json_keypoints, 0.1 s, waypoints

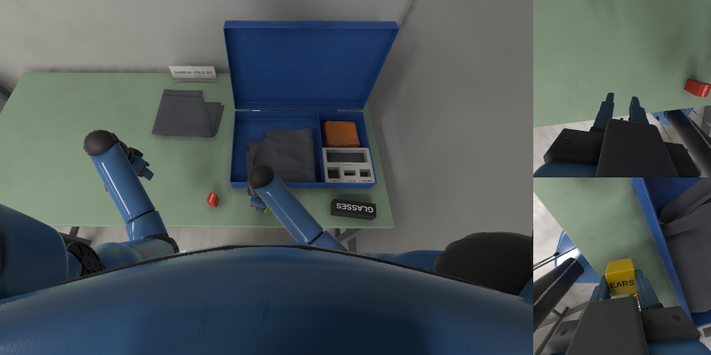R 364 15 78, 0 0 -100, 95 -32 0, 45. L 441 423 162, 9 0 -100, -35 -94 -3, 30. Base. Head 0 66. Camera 90 0 912, 41 0 -91, 0 -100 0
{"right": {"points": [364.2, 14.9, 198.5, 333.7, 25.5, 78.5, 395.1, 4.5, 78.5]}, "left": {"points": [430.1, 423.6, 281.1, 432.4, 400.0, 160.8, 449.9, 446.4, 162.3]}, "base": [0.0, 0.0, 0.000], "head": [0.000, 1.148]}

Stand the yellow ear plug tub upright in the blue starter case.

{"right": {"points": [370.1, 6.9, 210.6, 344.0, 15.5, 90.7, 396.2, -2.0, 90.6]}, "left": {"points": [430.8, 423.7, 281.1, 432.1, 400.1, 160.9, 450.3, 446.2, 162.3]}, "base": [0.0, 0.2, 0.000], "head": [0.002, 1.146]}
